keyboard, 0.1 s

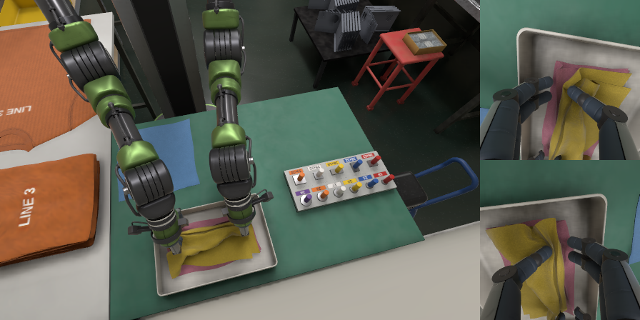R -165 663 124, -2 100 7, -21 -7 97, 21, tips 0 -20 146, 12 18 146, -12 18 146. L -1 666 167, -2 100 7, 29 7 -95, 20, tips 0 19 146, 12 -18 146, -12 -18 147. Base. Camera 707, 0 89 46, 100 0 0

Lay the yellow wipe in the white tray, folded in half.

R> a1 r2 w3 i1 L> a1 r3 w2 i1
